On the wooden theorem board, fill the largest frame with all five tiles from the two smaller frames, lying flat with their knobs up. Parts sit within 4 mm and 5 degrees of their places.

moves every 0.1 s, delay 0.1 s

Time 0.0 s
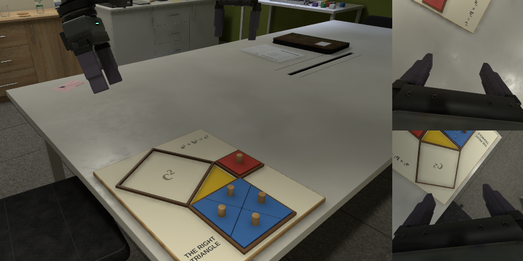C528 R453559405533592480497480402094e362488450 L523552481494599484417504555094e486517569

hold
B500499505
B499496516
B497492531
B496489546
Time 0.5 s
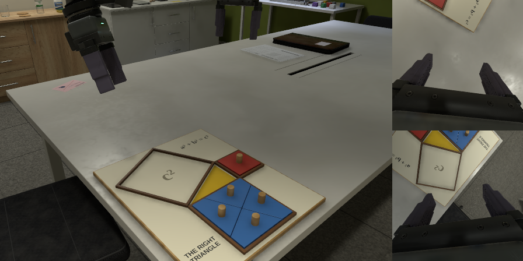C528 R459559405534592482502480402094e366488446 L525552485495599484414504551094e484517570

B495487558
B495485565
B495484569
B495483568
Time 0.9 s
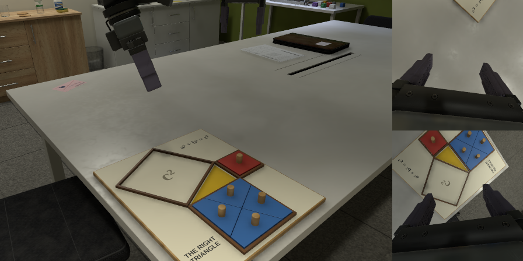C528 R481559410536592489521480404094e382488432 L531552501498599483406504534094e474517577

B495485563
B495487555
B496490543
B498493529
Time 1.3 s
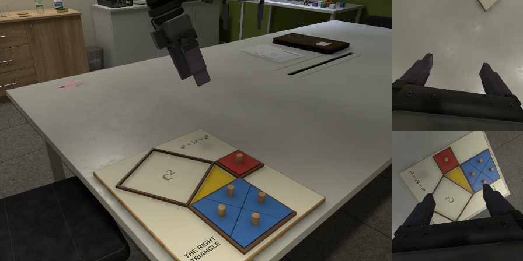C528 R499559417538592495537480409094e398488422 L533552515501599483402504517094e464517580

B499497513
hold
hold
hold
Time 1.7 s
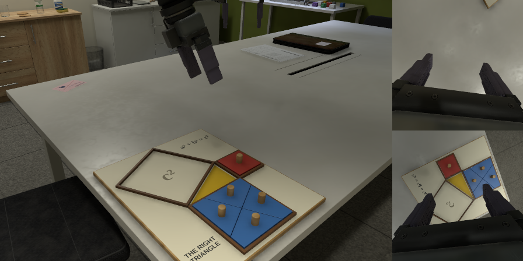C528 R501559418538592496539480410094e400488421 L533552517501599483401504515094e462517581

hold
hold
hold
R500502500 L500502500
R500507500e500507500 L500507500e500507500
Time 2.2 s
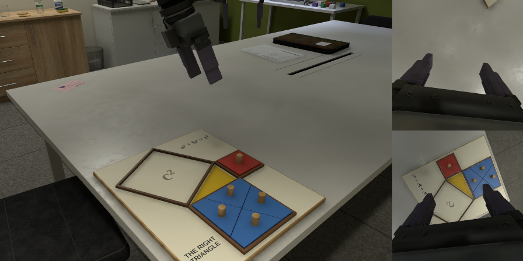C528 R501560418538592496539480410094e400488421 L533553517501599483401504515094e462517581

R500514500e500514500 L500514500e500515500
R500519501e500519500 L500519500e500520500
R500522500e500521500 L500522500e500520500
R500525500e500522501 L500525500e499521501
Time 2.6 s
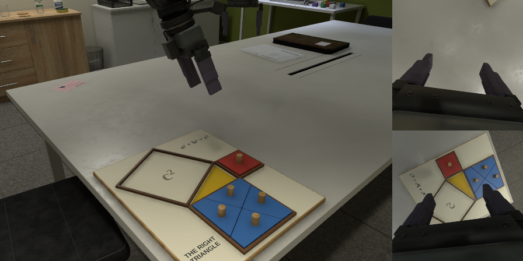C528 R501568418538592496539480410094e400496421 L533561517501599483401504515094e462525581

R500525500e500522501 L500524500e499521501
R500522500e500521500 L500522500e500521500
R500520500e500521500 L500520500e500521500
R500520500e500521500 L500520500e500521500
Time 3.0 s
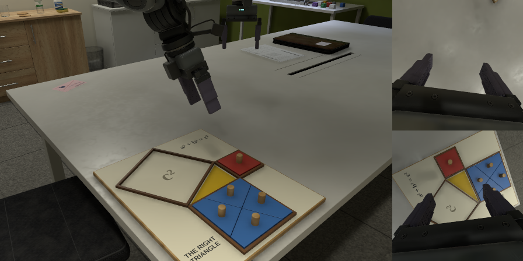C528 R501578418538592496539480410094e400505421 L533571517501599483401504515094e462534581

R500521500e500521500 L500521500e500521500
R500520500e500520500 L500521500e500521500
R500520500e500520500 L500520500e500520500
R500518500e500519500 L500518500e500520500
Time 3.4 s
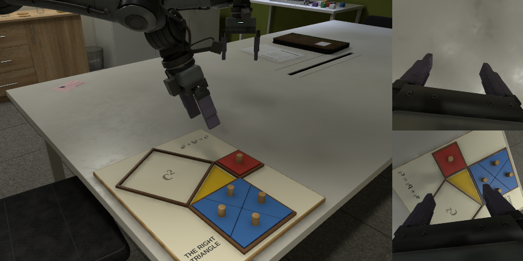C528 R501587418538592496539480410094e400515421 L533580517501599483401504515094e462543581

R500520500e500520500 L500519500e500520500
R500519499e500520500 L500519500e500520500
R500519500e500520500 L500519500e500520500
R500520500e500520500 L500520500e500520500
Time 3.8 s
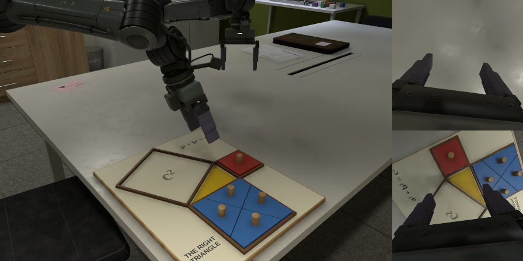C528 R501596418538592496539480410094e400523421 L533589517501599483401504515094e462552581

R500520500e500520500 L500520500e500520500
R500517500e500519499 L500518500e500520500
R500513500e500517498 L500513500e501519499
R500507500e500510499 L500506500e501511499
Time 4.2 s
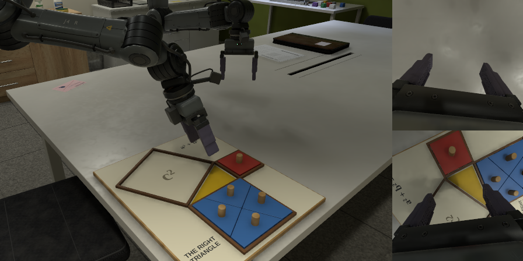C528 R501603418538592496539480410094e400532421 L533596517501599483401504515094e462561581

hold
hold
hold
hold
hold
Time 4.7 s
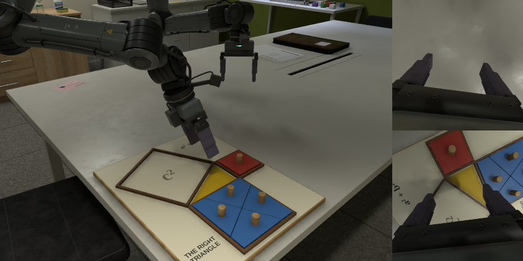C528 R501604418538592496539480410094e400532421 L533597517501599483401504515094e462562581

R503500496500504498460
R508500492501509497460
R511500489502512496460
R514499487502514494500
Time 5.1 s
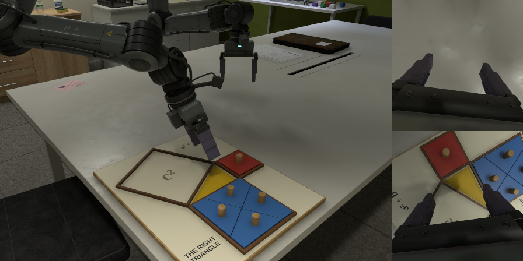C528 R504604415541591493527480406089e401534422 L533597517501599483401504515094e462562581

R515500485501516493460
R516500484501516494465
R517499483502516494500
R518499483502516493500
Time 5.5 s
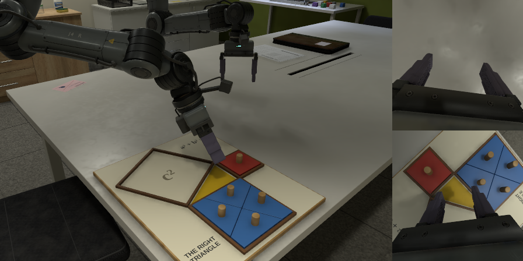C528 R511603408547587485502482402040e403536424 L533597517501599483401504515094e462562581

R516500483501516494500
R516500484501516494500e509510509
R517499483502516493500e509510510
R516500483502516494500
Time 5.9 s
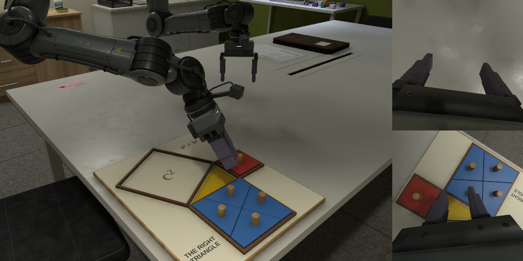C528 R519603401550583475476486404040e407540428 L533597517501599483401504515094e462562581

R516500483501516494500
R516501483501516494500
R515502484501516494500
R515502485501516493500
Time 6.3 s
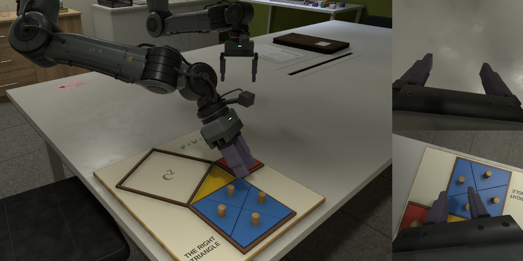C528 R526604394550579465452491413040e413543431 L533597517501599483401504515094e462562581

R513504485501515493500
R512504487502515494500
R508505490501513495500
R506506494501510496500
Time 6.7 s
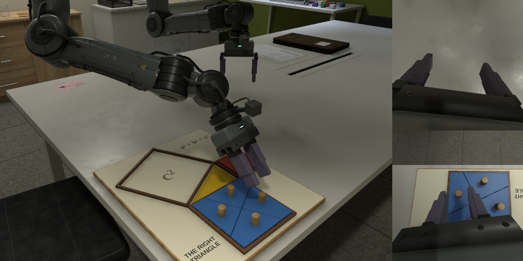C528 R531606388548576456434498425040e419544434 L533597517501599483401504515094e462562581

R502505497501506498500
hold
hold
hold
R502505499
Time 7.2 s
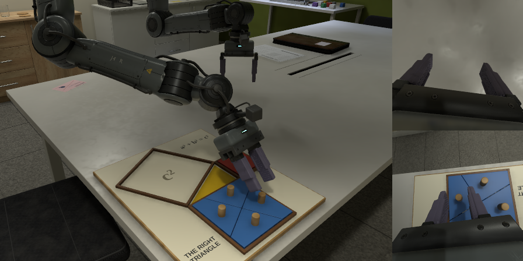C528 R532607387547575454430500429040e421545435 L533597517501599483401504515094e462562581

R503510497
R504513497
R503514498
R501512499
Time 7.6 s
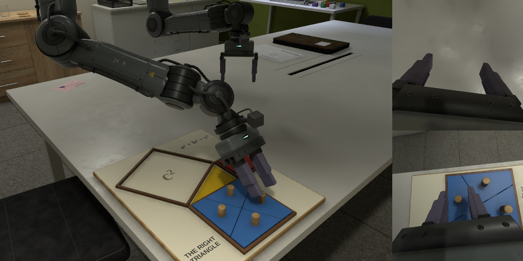C528 R533611386547575454430500429040e424545436 L533597517501599483401504515094e462562581

R500509500
R500505499499500500500
hold
hold
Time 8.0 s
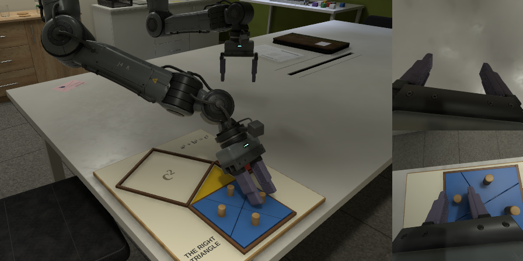C528 R533615386547575453430500429040e425545436 L533597517501599483401504515094e462562581

hold
R500500500500500500460
hold
hold
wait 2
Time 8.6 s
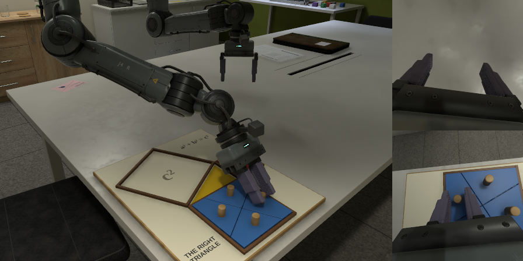C528 R533615386547575453430500429016e425545436 L533597517501599483401504515094e462562581

hold
hold
hold
R500496501e498502502
R500490501e495502500
